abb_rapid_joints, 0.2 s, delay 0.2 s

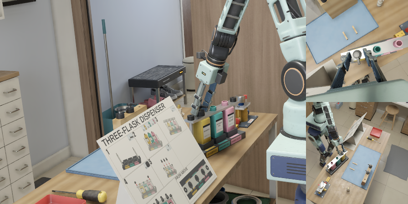R joints 34 20 -3 123 31 17 -49, 453 -266 175, 38 -12 -92, -28 -96 0, 47. Torso joints 438. Base. Camera -229 1320 694, 46 -84 -27, -88 -46 -8
MoveAbsJ [33.5,19.8,-3.3,123.1,31.3,17.1,-48.6], vmax, fine, tool0;
g_MoveTo 46.9;
Set_torso [438.2];
Set_base [0.0,0.0,0.0];

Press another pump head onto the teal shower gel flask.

MoveAbsJ [31.9,17.4,-5.3,123.1,29.2,19.5,-46.3], vmax, fine, tool0;
Set_base [0.0,-0.3,0.0];
